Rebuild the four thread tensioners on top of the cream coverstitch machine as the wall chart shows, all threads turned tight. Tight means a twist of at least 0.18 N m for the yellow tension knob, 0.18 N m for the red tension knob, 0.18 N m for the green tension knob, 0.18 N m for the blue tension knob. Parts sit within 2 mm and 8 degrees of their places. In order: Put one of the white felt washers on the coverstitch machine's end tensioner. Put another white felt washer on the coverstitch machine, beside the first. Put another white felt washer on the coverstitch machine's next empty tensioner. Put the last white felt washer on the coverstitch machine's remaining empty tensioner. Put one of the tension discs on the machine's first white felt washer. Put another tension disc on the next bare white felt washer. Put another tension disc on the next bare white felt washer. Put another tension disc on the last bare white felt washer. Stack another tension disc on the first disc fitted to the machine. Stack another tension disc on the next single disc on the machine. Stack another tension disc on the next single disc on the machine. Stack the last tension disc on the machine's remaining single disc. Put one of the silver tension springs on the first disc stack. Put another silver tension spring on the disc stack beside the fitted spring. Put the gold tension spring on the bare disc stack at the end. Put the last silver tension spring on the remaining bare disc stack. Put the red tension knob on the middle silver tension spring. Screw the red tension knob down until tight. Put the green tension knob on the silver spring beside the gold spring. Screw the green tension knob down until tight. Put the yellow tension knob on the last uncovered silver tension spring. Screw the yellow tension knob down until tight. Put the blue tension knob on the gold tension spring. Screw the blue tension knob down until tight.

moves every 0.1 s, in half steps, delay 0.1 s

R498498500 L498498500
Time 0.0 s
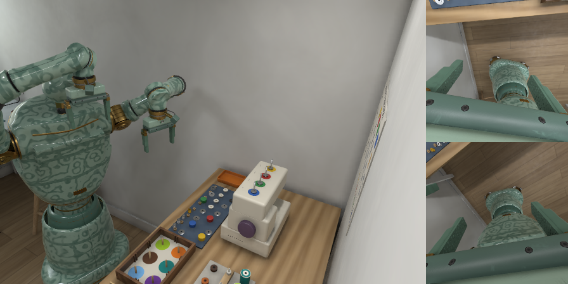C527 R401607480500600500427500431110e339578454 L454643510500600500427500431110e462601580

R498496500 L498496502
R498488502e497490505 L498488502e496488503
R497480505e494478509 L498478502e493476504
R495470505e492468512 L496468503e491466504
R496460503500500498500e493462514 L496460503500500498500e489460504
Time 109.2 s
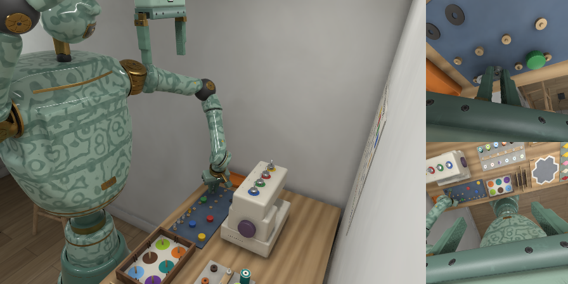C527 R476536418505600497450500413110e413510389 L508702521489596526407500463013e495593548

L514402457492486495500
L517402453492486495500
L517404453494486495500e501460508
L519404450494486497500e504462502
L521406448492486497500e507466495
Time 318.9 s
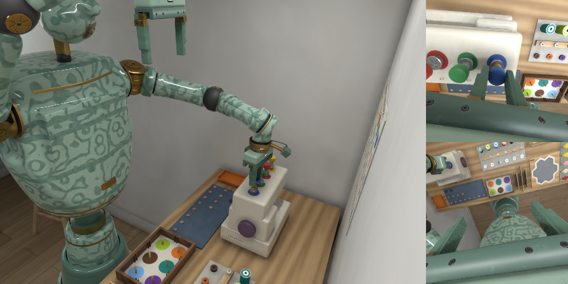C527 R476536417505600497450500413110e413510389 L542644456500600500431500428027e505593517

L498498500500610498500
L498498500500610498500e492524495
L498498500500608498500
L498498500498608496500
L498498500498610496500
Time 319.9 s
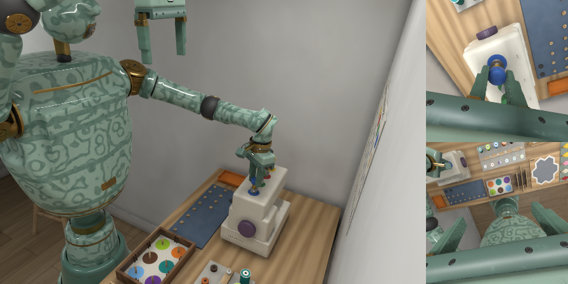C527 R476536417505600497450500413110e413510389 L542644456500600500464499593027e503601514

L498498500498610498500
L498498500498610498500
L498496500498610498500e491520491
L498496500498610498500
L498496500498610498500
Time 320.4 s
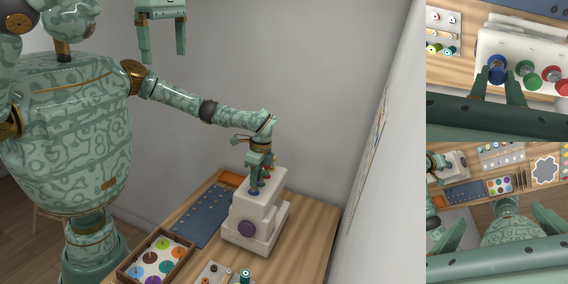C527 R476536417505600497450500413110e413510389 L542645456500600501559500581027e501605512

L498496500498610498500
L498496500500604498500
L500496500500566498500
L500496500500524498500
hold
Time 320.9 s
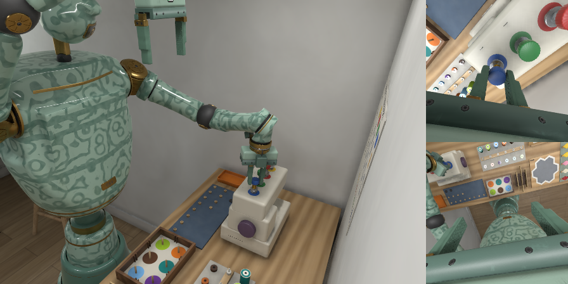C527 R476536418505600497450500413110e413510389 L542645456499600500600501506027e499608510

hold
hold
hold
L500496500500500498510
L500496500500500498509
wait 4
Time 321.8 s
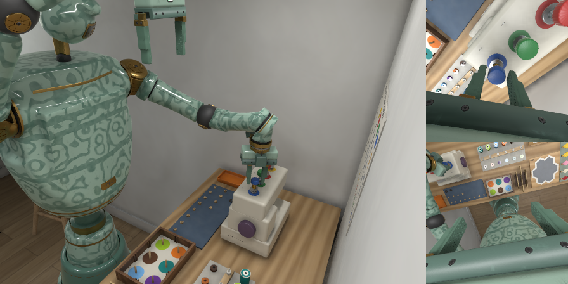C527 R476536418505600497450500413110e413510389 L542644456500600500600500504036e500608510

L498500500500476500500
L498500500500434500500e501498506
L498500502500402500500
L498500502500392502500
L500498500498390502500
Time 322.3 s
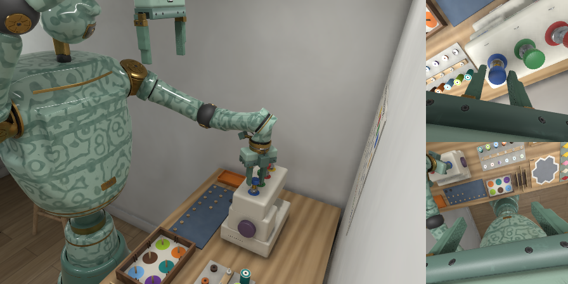C527 R476536417505600497450500413110e413510389 L542644456500600500585499553036e501606512

L500498500498390502500
L498500500500390502500
L498500500500390502500e504490504
L500498500500392502500
L498498500500390502500
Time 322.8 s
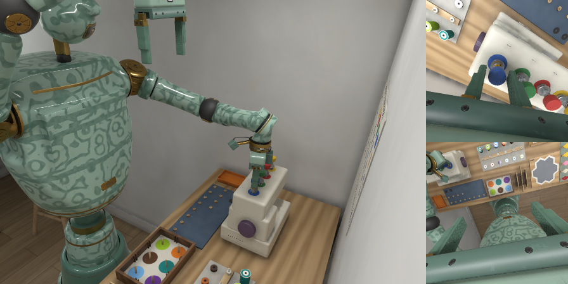C527 R476536418505600497450500413110e413510389 L542644456500600500511500599036e502603514

L498498502500390502500
L500498500500390500500
L500500500500390502500
L498500500500392502500
L498500500500390502500
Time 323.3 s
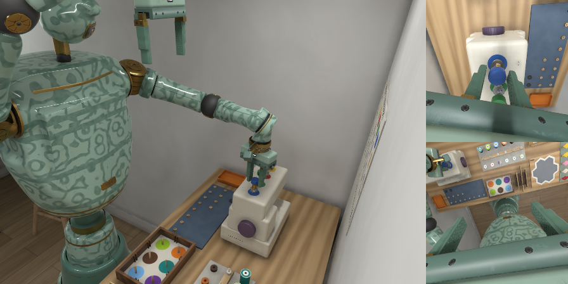C527 R476536418505600497450500413110e413510389 L542644456500600500416500554036e504598516

L500498500500390502500e504490502
L500498502500390502500
L498498502500392502500
L498498500500392500500
L498500500500390500500
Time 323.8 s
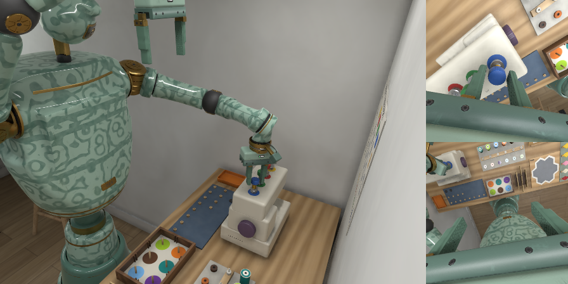C527 R476536418505600497450500413110e413510390 L542644456500600500405500468036e504595517

L500498500500390502500
L500498500500390502500
L500498500500390502500
L498500500498390500500
L498498502500390500500
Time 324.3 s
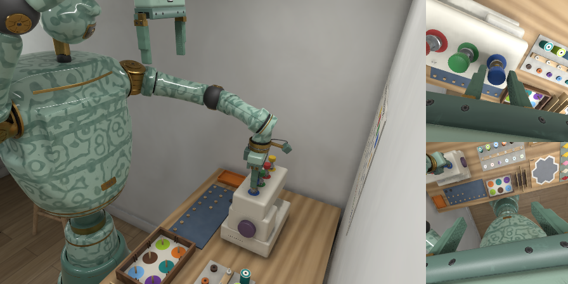C527 R476536418505600497450500413110e413510390 L542644455500600500476500403036e506591517

L498498502500390502500e502490500
L500498500498390502500
L498500500500392500500
L498498500500416500500
L500498500500458500500
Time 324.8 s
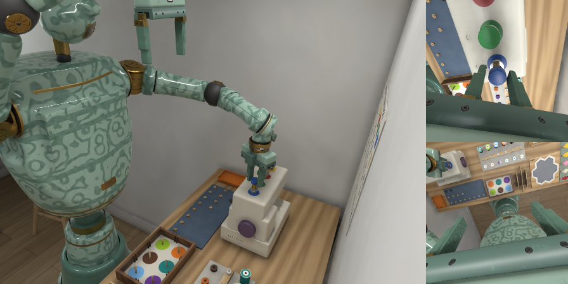C527 R476536418505600497450500413110e413510389 L542644456500600500570500428036e506587518

hold
hold
hold
L498500500498500500481
hold
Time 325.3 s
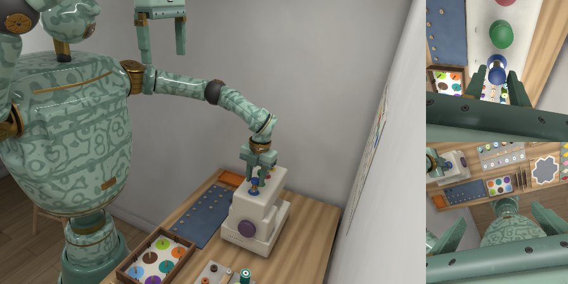C527 R476536418505600497450500413110e413510389 L542644456500600500582500442036e506587518

L498498500500500500500
hold
L498498500500524500500
L498498500500566500500
L498498500500596500500
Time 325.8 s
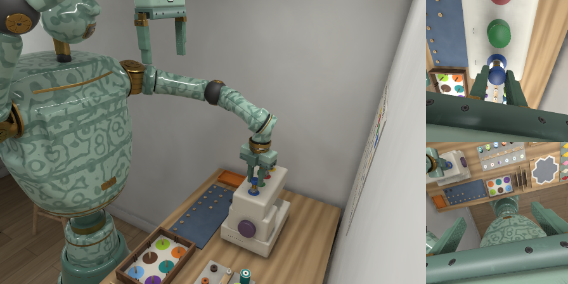C527 R476536418505600497450500413110e413510389 L542644456500600500574500433027e506587518

L498498500500606498500
L498498500500608498500
L498498500500608498500
L498498500500608498500
L498498500500608498500
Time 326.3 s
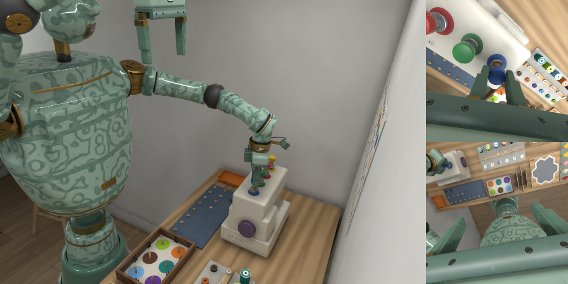C527 R476536418505600497450500413110e413510389 L542644456500600500487500401027e506590518

L498498500500608498500
L498498500500608498500
L498498500500610498500
L498498500498610498500
L498498500498608496500e494522497
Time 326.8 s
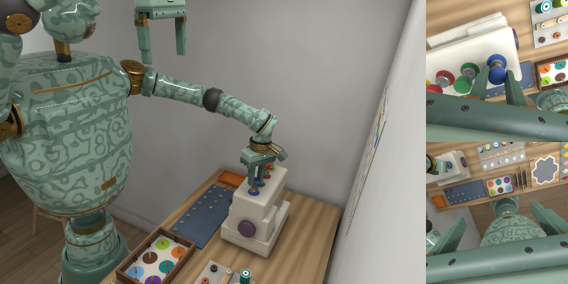C527 R476536418505600497450500413110e413510389 L542644456499600500410499457027e505594517

L498498500498606496500
L498498500500608498500
L498498500500610496500
L498498500500608496500
L498498500500606496500
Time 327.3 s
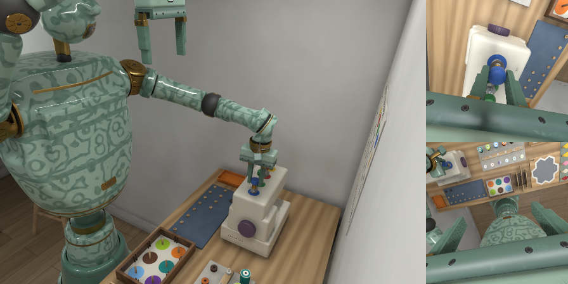C527 R476536417505600497450500413110e413510389 L542645456500600500414500552027e504598515

L498496500498608498500
L498496500498608498500
L498496500498608498500
L498496500498606498500e493522493
L498496500498598498500
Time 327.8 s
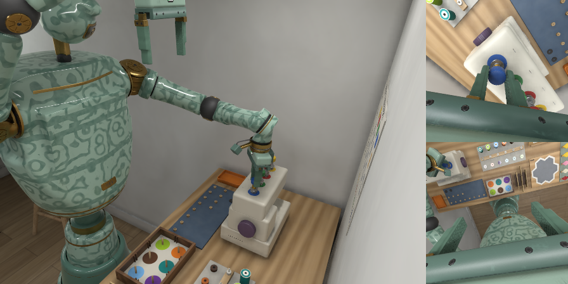C527 R476536417505600497450500413110e413510389 L542645456499600501496499600027e502601514

L498496500498578498500
L498496500498552498500
L498496500498524500500
hold
hold
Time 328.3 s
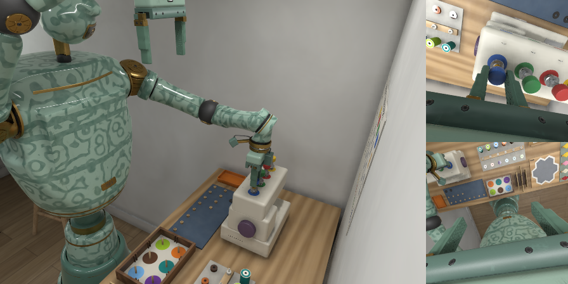C527 R476536418505600497450500413110e413510390 L542645456500600500543500590027e501605513

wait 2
L498496500500520498500
L498496500500538498500
L498498500500530500500
hold
L498498500500504500500
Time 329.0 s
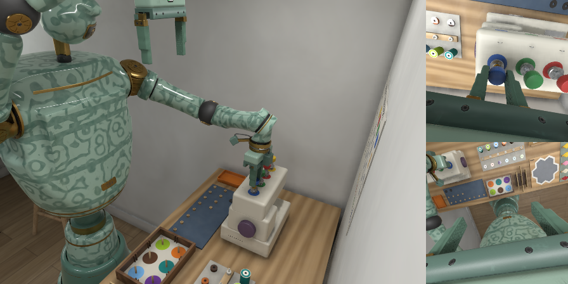C527 R476536418505600497450500413110e413510390 L542644456500600500557500582027e501605512

hold
L498498500498502500510
L498498500498502500509
hold
L500498500500502500500
L500494500
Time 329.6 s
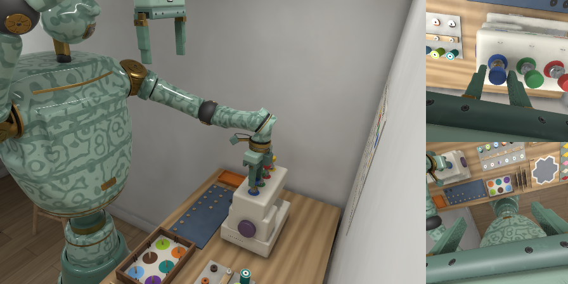C527 R475536417505600497450500413110e413510390 L542644456500600500558500581035e501606513

L500464502500498500500
L495430506500492500540
L484412522500482500540
L470418543502476500540
L455444568502472502512
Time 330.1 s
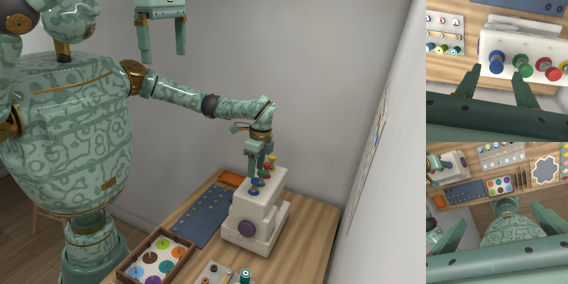C527 R476536417505600497450500413110e413510390 L541632457501600499553500585068e504598516

L446470581500470502500
L448488575500470502500
L460494556500474502500
L477498530502482504500
hold
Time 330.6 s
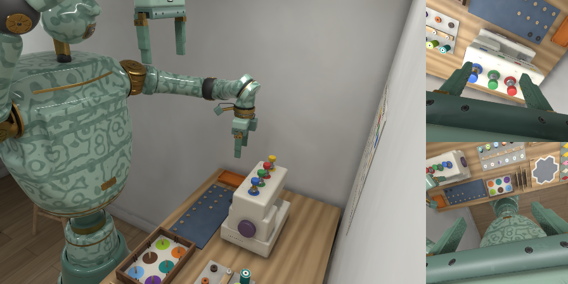C527 R475536418505600497450500413110e413510390 L529624474501600499530500595080e501589537

hold
hold
hold
hold
hold
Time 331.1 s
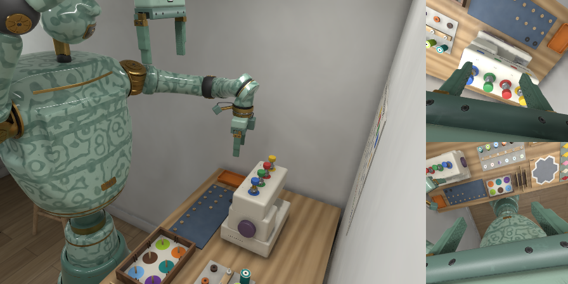C527 R476536418505600497450500413110e413510390 L528624475500600500527500596080e501588539

hold
hold
hold
hold
hold
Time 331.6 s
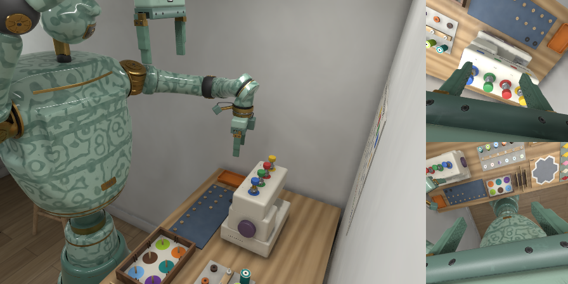C527 R476536418505600497450500413110e413510390 L528624475500600500527500596080e501588539

hold
hold
hold
hold
hold
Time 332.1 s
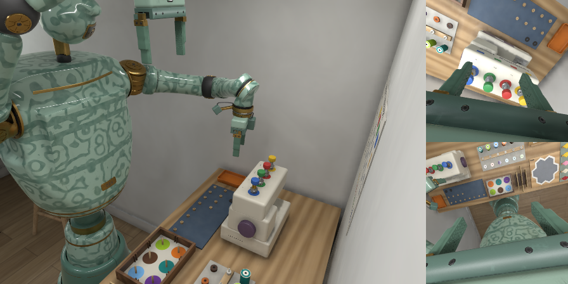C527 R476536418505600497450500413110e413510390 L528624475500600500527500596080e501588539

done
